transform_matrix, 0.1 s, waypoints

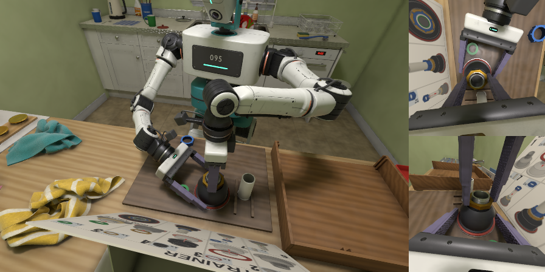R 527 142 846, 8 91 -41, 100 -9 0, 112. L 528 144 909, 1 0 -100, -95 -33 0, 59. Base. Camera 847 240 1357, -70 -28 -66, -39 92 3
right matrix: 0.035 0.996 0.079 0.527 0.412 -0.087 0.907 0.142 0.911 0.000 -0.413 0.846; gripper: 0.112
left matrix: 0.326 -0.945 0.006 0.528 -0.945 -0.326 -0.002 0.144 0.004 -0.005 -1.000 0.909; gripper: 0.059
base: 0.000 0.000 0.000

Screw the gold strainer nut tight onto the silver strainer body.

right matrix: 0.038 0.996 0.084 0.526 0.429 -0.092 0.899 0.141 0.903 0.002 -0.430 0.843; gripper: 0.103
left matrix: 0.079 -0.997 0.005 0.527 -0.997 -0.078 0.006 0.145 -0.006 -0.005 -1.000 0.907; gripper: 0.050
